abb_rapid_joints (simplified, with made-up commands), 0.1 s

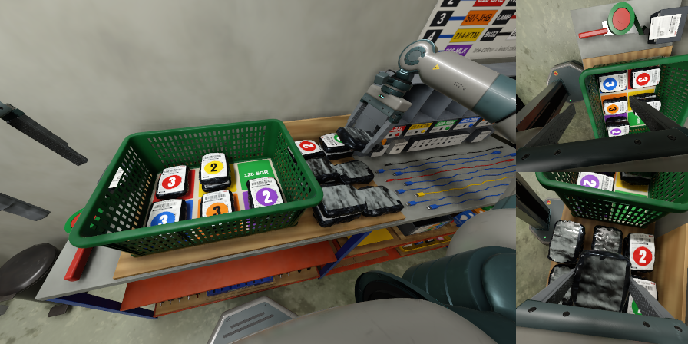R joints 96 80 -82 96 -73 97 -65, 512 -525 229, 3 27 -96, 99 -10 0, 114. L joints 104 63 -73 117 -59 97 -34, 460 273 338, -4 -31 -95, 99 -12 0, 128. Torso joints 628. Base. Head -18 46. Camera 131 -26 595, 66 -22 -72, -31 -95 0
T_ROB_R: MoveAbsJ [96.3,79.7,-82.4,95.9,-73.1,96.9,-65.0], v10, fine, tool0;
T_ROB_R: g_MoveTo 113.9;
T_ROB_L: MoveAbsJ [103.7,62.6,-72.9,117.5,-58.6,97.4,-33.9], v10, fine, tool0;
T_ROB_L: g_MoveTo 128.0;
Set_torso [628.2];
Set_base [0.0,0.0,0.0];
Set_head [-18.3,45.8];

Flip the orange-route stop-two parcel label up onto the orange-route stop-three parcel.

T_ROB_R: MoveAbsJ [97.9,80.7,-82.6,95.2,-61.6,93.3,-64.6], v300, fine, tool0;
T_ROB_R: g_MoveTo 103.8;
T_ROB_L: MoveAbsJ [102.8,58.5,-71.5,117.0,-55.8,90.0,-30.3], v300, fine, tool0;
Set_base [0.0,-0.1,0.0];
Set_head [-18.1,45.8];
